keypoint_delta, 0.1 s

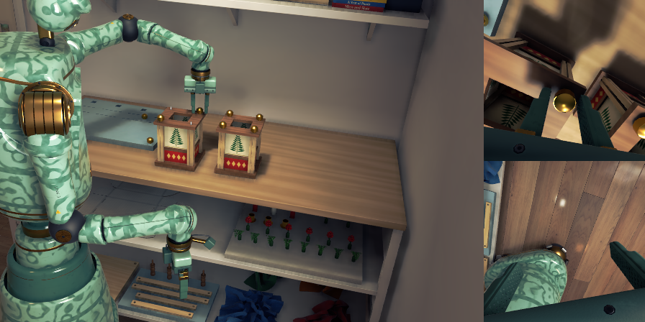R -121 945 1041, 0 100 0, 29 0 -96, 110. L -114 654 1621, 0 100 0, 100 0 6, 35. Base. Camera 1625, 3 47 88, 100 -6 0

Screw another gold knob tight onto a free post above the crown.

R500500500 L499500501483499497519499499 B500500500
